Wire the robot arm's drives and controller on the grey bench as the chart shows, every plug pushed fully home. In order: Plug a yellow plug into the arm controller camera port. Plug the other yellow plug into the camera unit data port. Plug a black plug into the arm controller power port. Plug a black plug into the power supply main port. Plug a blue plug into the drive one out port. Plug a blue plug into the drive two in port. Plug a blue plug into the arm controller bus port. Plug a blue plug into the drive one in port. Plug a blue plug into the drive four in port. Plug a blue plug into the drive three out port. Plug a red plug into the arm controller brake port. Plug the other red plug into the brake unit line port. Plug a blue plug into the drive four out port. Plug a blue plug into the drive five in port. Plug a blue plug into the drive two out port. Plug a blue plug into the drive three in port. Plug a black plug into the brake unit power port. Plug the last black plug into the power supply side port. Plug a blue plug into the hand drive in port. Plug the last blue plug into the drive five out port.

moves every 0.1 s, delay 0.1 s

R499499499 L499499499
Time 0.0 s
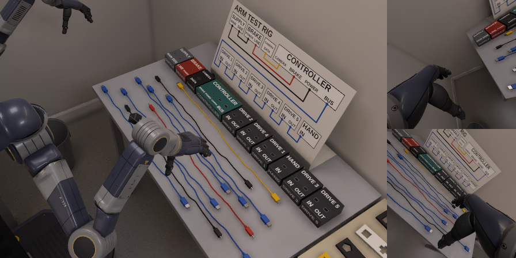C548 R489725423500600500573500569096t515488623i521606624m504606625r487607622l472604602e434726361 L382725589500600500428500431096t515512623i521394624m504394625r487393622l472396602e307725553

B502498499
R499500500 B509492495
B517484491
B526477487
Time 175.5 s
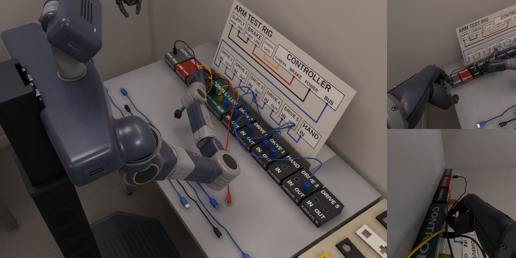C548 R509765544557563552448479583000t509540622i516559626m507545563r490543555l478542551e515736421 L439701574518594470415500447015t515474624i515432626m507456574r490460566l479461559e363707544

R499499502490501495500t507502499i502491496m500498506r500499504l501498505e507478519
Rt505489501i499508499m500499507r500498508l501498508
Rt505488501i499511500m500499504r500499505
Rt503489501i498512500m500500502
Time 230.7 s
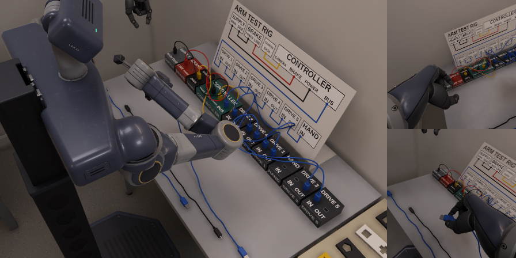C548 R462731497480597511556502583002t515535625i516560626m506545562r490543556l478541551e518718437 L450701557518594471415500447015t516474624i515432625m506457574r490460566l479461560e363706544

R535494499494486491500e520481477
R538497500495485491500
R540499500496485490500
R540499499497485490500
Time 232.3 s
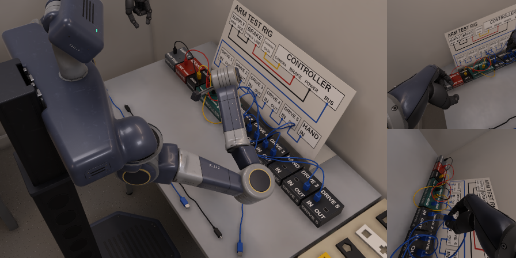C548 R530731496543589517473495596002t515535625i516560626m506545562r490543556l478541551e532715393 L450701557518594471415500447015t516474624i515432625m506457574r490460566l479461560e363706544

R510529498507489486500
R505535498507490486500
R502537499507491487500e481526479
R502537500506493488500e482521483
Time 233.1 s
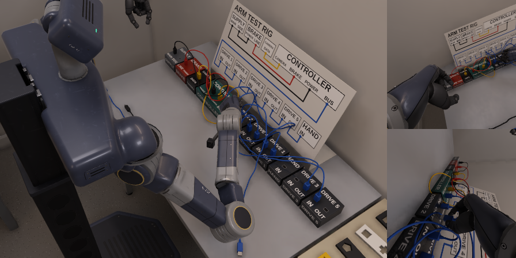C548 R538757498561567542449493586002t515536625i516560626m506545562r490543556l478541551e520734378 L450701557518594471415500447015t516474624i515432625m506457574r490460566l479461560e363706544

hold
hold
hold
hold
R499501499
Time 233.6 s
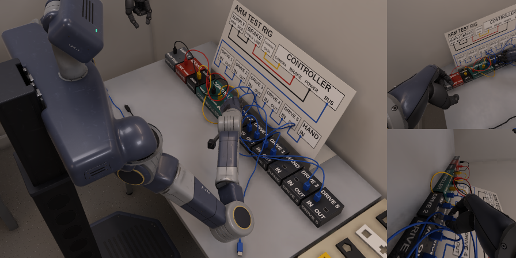C548 R538759498561567542449493586002t515536625i516560626m506545562r490543556l478541551e520734378 L450701557518594471415500447015t516474624i515432625m506457574r490460566l479461560e363706544

R499502499
R499503499
R500503499
R501504499
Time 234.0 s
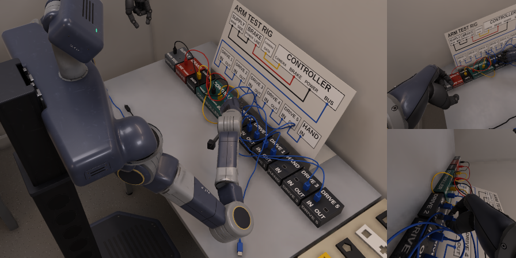C548 R538760498561567542449493586002t515536625i516560626m506545562r490543556l478541551e519734378 L450701557518594471415500447015t516474624i515432625m506457574r490460566l479461560e363706544

R501505498
R500504498
hold
hold
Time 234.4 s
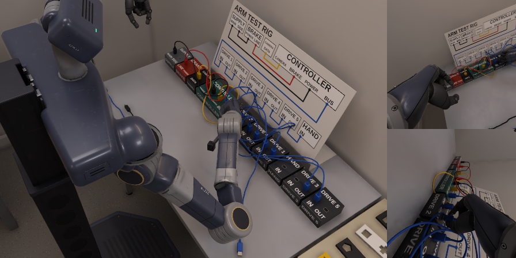C548 R538761498561567542449493586001t514536625i516560626m506545562r490543556l478541551e519735378 L450701557518594471415500447015t516474624i515432625m506457574r490460566l479461560e363706544

Rt506536482i507464481
R502503498501500501500t507539480i508461479
R502506497502500502500t507540479i508461478
R503508496503500502500
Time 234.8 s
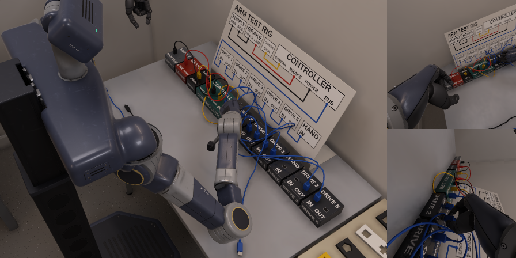C548 R538761498561567543449492586001t513536624i516560626m506545562r490543556l478541551e519735378 L450701557518594471415500447015t516474624i515432625m506457574r490460566l479461560e363706544

R503510496504499503500
R504512496504500503500
R505514495503500503500
R506516495502500503500
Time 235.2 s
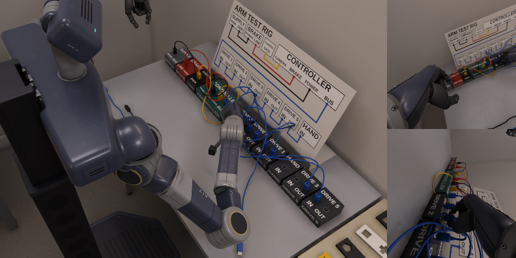C548 R538763497558566548449484584000t511539624i515563627m506545562r490543556l478541551e517735375 L450701557519594471415500447015t516474624i515432625m506457574r490460566l479461560e363706544

R506512496501501502500
R504508497
Rt511532482i509455476
hold
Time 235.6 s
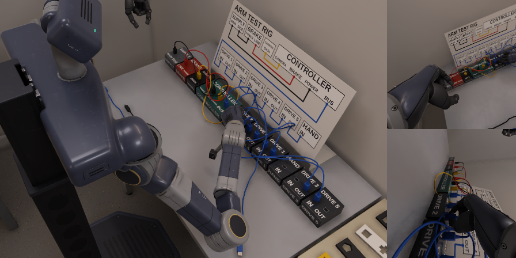C548 R539765497557565550449479584000t508543622i515565627m506545562r490543556l478541551e517735373 L450701557519594471415500447015t516474624i515432625m506457574r490460566l479461560e363706544

R504507499498500499500i508458479
R500503502493500496500t510522489i507465484m500500502r500499502l500499501
R498499504489500494500t507501499i502485495m500499507r500498506l500499503
R498499504492501496500t506486502i500501499m500499510r500499506l501497506
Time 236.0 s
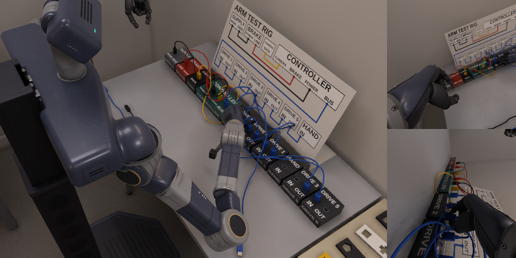C548 R538765497558566548449484584000t509541623i515564627m506545563r490543556l478541551e517736374 L450701557518594471415500447015t516474624i515432625m506457574r490460566l479461560e363706544

Rt506486501i500505499r500499504l501499507
R500500499499500500500t505488501i500507500m500500505r500500502
Rt503491500i500506500r500500502
Rr500500502l500500502
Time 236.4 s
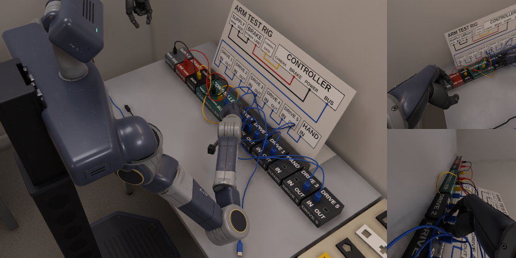C548 R538765498561567543449492586014t515526624i515566625m507544573r490541562l479539558e517737378 L450701557518594471415500447015t516474624i515432625m506457574r490460566l479461560e363706544

Ri499500500r500500502
Ri500499500
R500500498t501498501r500499501
Ri500499500r500499501 L501500497
R495494495t501499501 L508504483498502498500
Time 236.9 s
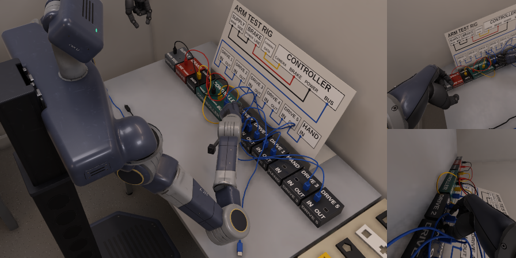C548 R538764498561567543449492585017t516524624i515569625m507543574r490541565l478539560e517737378 L450701557518594471415500447015t516474624i515432625m506457574r490460566l479461560e363706544

R490486491 L516510466496505496500
R487476490501502501500t500500501 L521513457495506495500
R486468490503504503500t499501500 L522514455495506494500e508520498
R486462489505507507500 L521514455495506494500e509519498
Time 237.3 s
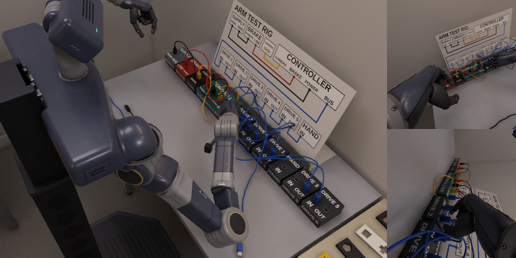C548 R535759495561567542450491586017t516523625i515568625m507543574r490541566l478539560e516737376 L456705545521591465412502452015t516474624i515432625m506457574r490460566l479461560e366712544

R488458487507510510500t499502499 L521514455495506494500e512520499
R492460481507511511500 L522514456495507494500e514520499
R498465474507511512500 L522514456495507494500e515520499
R502469469508511512500 L521514456495506494500e517520498
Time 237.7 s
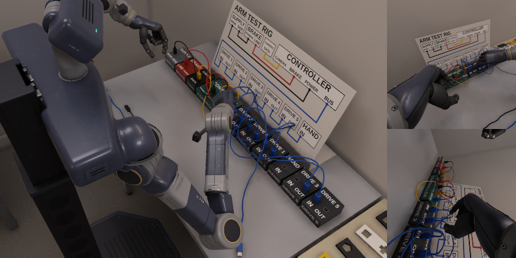C548 R529741489557571541464477590015t515525624i515568625m507543574r490541566l478539560e513740374 L467711525525586456408507461015t516474624i515432625m506457574r490460566l479461560e371721544

R504472465507511512500 L521513456495506494500e519520498
R508477461507511513500 L521513456496506494500e521520498
R512481457506511513500 L521514456496506494500e523520497
R514483454505511513500 L522514456495506494500e524521496
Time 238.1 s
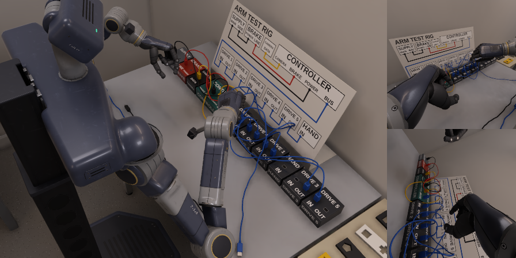C548 R531729474550577540486461591015t515525624i515568625m507543574r490541566l478539560e506742366 L476717505528580447406512469015t516474624i515432625m506457574r490460566l479461560e379729543

R515484452505510514500 L522514457495506494500
R516485452505510514500 L521514457496507494500
R516485452504510514500 L522514457497507494500
R516485452503510515500 L522515457496506494500
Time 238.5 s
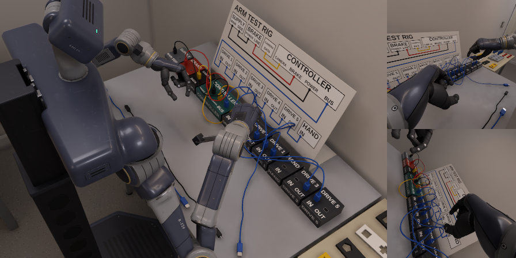C548 R538722453539583540510453588015t515525624i515568625m507543574r490541566l478539560e497742355 L486724485528574438404519478015t516474624i515432625m506457574r490460566l479461560e391739540

R516485452502510515500e493486479 L522515457496506494500e526519485
R516485452501510515500e495482479 L522515458497507495500e527515486
R516485452501510515500e497481480 L522515458497507495500e527515483
R516485453500510515500e499479481 L523515457497507495500e527514483
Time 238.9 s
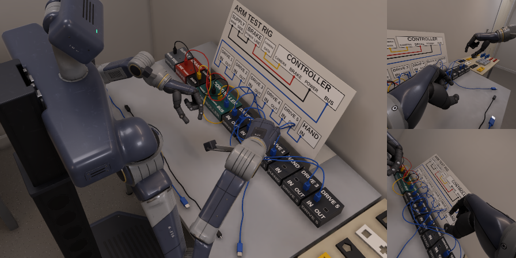C548 R544716431526589538534455583015t515525624i515568625m507543574r490541566l478539560e492737346 L496730465527567431404526488015t516474624i515432625m506457574r490460566l479461560e403747534

R516485453499510515500e501476482 L523515458497507495500e529510484
R516485453499510515500e501475483 L523515458497508496500e531505487
R515485453498511515500e502473484 L523515458498508497500e536501490
R515485453498511514500e503471485 L524515459500508500500
